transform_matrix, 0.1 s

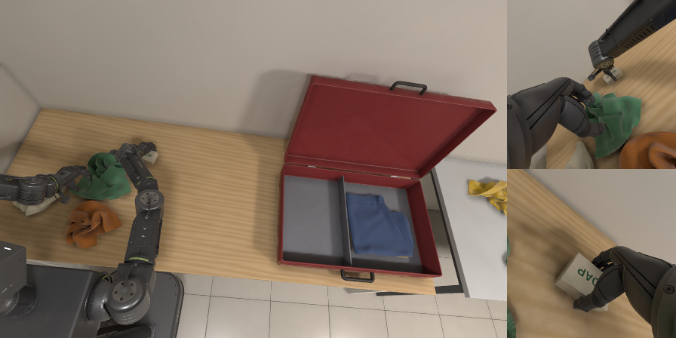R 685 -10 804, 0 0 -100, 97 -23 0, 66, tips 13 1 105, 17 77 105, 3 81 105, -11 80 102, -23 76 91. L 443 113 992, 8 -2 -100, -98 19 -9, 41, tips 12 -13 104, 18 -66 105, 3 -66 105, -11 -66 102, -24 -68 91. Base. Camera 86 -442 1965, 45 -7 -89, 8 -99 12
right matrix: 0.226 0.974 0.002 0.685 0.974 -0.226 0.002 -0.010 0.002 0.001 -1.000 0.804; gripper: 0.066; thumb: 0.013 0.001 0.105; index: 0.017 0.077 0.105; middle: 0.003 0.081 0.105; ring: -0.011 0.080 0.102; little: -0.023 0.076 0.091
left matrix: -0.189 -0.978 0.083 0.443 -0.982 0.188 -0.023 0.113 0.007 -0.086 -0.996 0.992; gripper: 0.041; thumb: 0.012 -0.013 0.104; index: 0.018 -0.066 0.105; middle: 0.003 -0.066 0.105; ring: -0.011 -0.066 0.102; little: -0.024 -0.068 0.091
base: 0.000 0.000 0.000

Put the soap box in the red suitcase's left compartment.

right matrix: 0.226 0.974 0.002 0.685 0.974 -0.226 0.002 -0.010 0.003 0.001 -1.000 0.805; gripper: 0.041; thumb: 0.013 0.009 0.105; index: 0.017 0.072 0.105; middle: 0.003 0.072 0.105; ring: -0.011 0.072 0.102; little: -0.023 0.074 0.092
left matrix: -0.189 -0.978 0.083 0.443 -0.982 0.188 -0.022 0.113 0.006 -0.085 -0.996 0.992; gripper: 0.040; thumb: 0.013 -0.012 0.104; index: 0.018 -0.065 0.105; little: -0.023 -0.068 0.091
